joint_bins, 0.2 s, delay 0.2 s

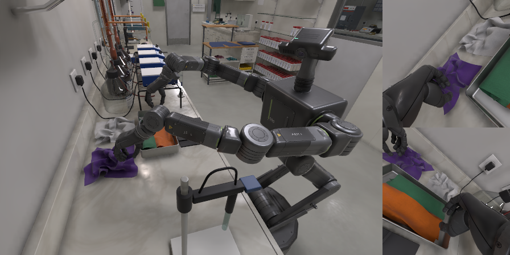R joints 113 47 -88 86 -103 75 -140, 619 -265 113, -1 0 -100, 100 1 -1, 26, tips 14 26 124, 21 67 125, 4 67 125, -13 68 122, -27 70 109. L joints 101 0 -77 31 72 -57 13, 754 9 57, 10 -4 -99, -94 34 -10, 16, tips 15 -33 124, 21 -62 125, 4 -65 125, -12 -63 122, -28 -65 109. Torso joints 208. Base. Camera 675 561 547, -23 -79 -57, -96 26 2

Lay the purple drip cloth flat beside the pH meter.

128 128 128 128 128 128 128 69 128 128 128 128 128 128 128 128 128 128 128 128 128 128 128 124 121 131 113 129 134 118 39 127 135 130 128 125 129 128 126 128 128 129 128 128 129 128 128 128 128 128
